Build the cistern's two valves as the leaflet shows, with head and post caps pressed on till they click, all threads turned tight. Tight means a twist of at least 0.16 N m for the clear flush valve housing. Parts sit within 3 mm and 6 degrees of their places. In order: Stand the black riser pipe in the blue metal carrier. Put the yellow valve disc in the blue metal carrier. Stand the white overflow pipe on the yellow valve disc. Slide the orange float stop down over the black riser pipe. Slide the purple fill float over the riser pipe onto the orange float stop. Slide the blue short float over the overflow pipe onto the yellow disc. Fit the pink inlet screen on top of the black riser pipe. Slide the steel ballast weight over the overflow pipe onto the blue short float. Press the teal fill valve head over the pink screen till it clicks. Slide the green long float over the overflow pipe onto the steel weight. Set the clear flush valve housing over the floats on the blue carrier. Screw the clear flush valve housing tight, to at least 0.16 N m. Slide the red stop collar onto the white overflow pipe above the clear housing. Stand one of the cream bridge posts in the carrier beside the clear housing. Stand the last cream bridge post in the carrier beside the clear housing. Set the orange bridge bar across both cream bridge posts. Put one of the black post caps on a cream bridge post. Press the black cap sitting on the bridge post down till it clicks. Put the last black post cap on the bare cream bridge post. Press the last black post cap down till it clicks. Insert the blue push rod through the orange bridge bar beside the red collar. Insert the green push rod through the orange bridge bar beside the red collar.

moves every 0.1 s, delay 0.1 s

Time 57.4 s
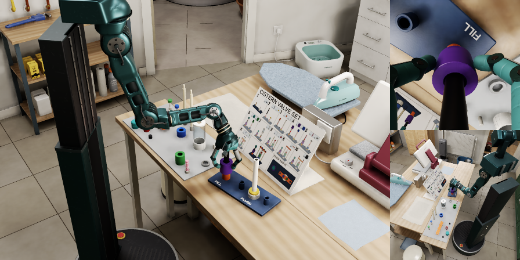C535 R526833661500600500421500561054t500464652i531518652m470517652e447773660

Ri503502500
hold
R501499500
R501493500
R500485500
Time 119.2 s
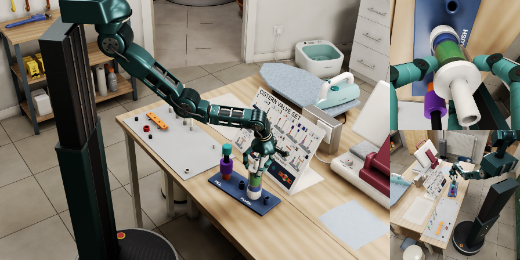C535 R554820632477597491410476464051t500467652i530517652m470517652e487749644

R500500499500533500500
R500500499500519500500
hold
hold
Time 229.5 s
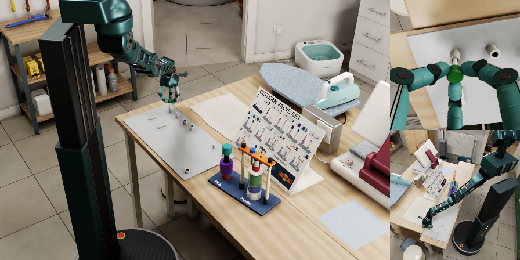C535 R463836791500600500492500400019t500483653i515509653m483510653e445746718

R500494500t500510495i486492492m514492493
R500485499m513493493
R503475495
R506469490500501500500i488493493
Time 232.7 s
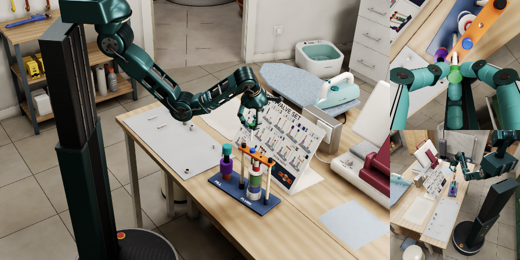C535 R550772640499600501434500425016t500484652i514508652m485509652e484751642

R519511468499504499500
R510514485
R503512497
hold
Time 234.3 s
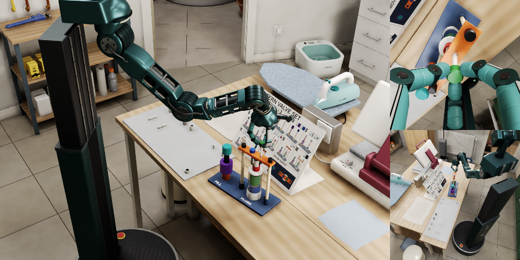C535 R557782628499600500431499428016t500484652i514508652m485509652e486747636

hold
hold
R500507500
R500515500
R500525500
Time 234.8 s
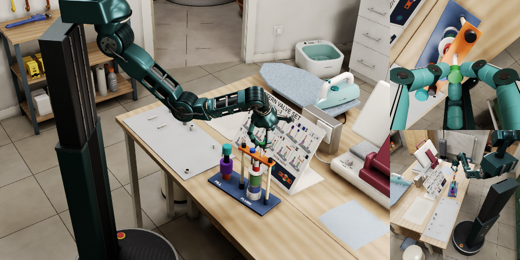C535 R557785628499600500431499428016t500484652i514508652m485509652e486747636

R501530500
R500525500
R500515500
R500507500
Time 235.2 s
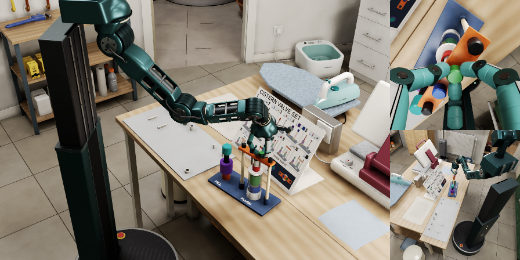C535 R557795628499600500431499428016t500484652i514508652m485509652e484749637

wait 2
Rt500506497i491495495m509495495
Rt500502499i497498499m503498499
Rt500499500i501500500m499500500
Rt500499500m499501500
Rt500498500i502501500m499501500
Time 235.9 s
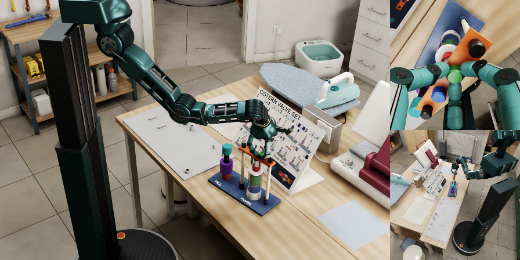C535 R557796628499600500431499428020t500482652i515509652m483510652e484750637

Rt500498500i502501500m498501500
Rt500496500i504502500m497502500
Ri504502500
Ri504502500
Ri503502500
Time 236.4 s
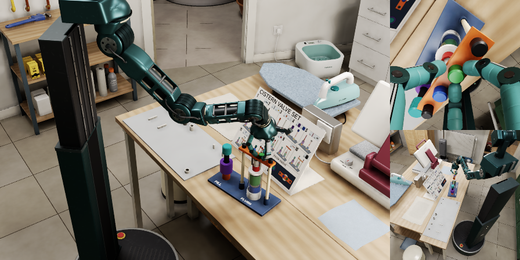C535 R557796628499600500431499428027t500478652i518510652m481511652e484750637

R500499500
R500493500i501500500
R500484500
R500468500t500499500
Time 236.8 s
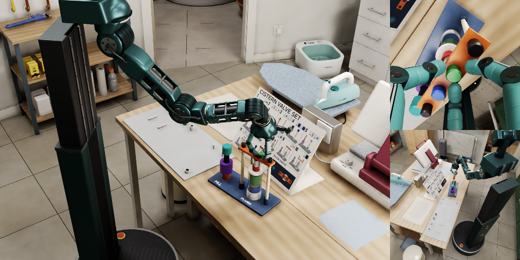C535 R557794628499600500431499428029t500478652i520512652m480512652e484750637

R501455499t500496500i503501500m497502500
R502450495t500490500i507504500m492504500
R503453491500501500500t500490500i508505500m492505500
R504465490
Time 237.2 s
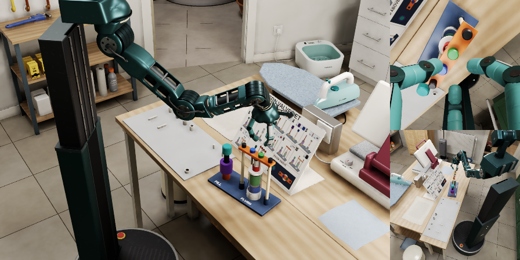C535 R558775627500600500430500428039t500471652i524514652m476514652e488745635

R504480492500500500500
R502492495
hold
hold
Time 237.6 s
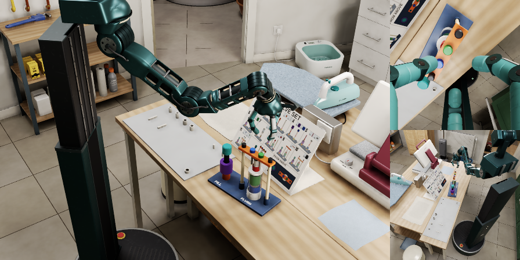C535 R559767624500600500430500428049t500467652i529517652m472516652e492740632

R500500501
hold
hold
hold
hold
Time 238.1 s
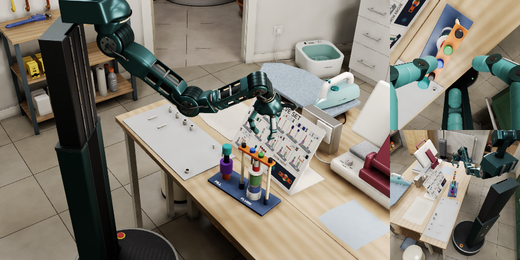C535 R559767624500600500430500428049t500467652i529517652m471516652e492739632

hold
hold
hold
hold
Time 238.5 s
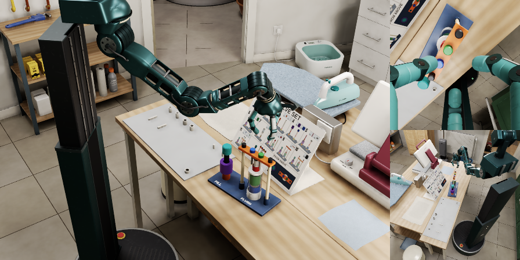C535 R559767624500600500430500428049t500467652i529517652m471516652e492739632

done
